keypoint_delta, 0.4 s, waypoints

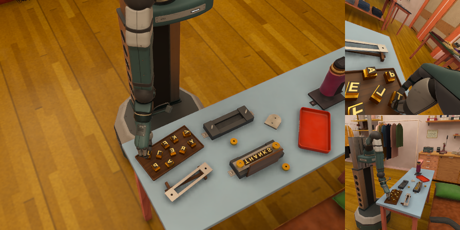R -99 1136 669, 11 99 -3, -28 0 -96, 7, tips 15 31 125, 15 63 125, 6 44 73. Camera 1894, -1 80 59, 100 1 0

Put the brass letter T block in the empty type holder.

R525451512497500494502500507t500508498i501493498m500500496
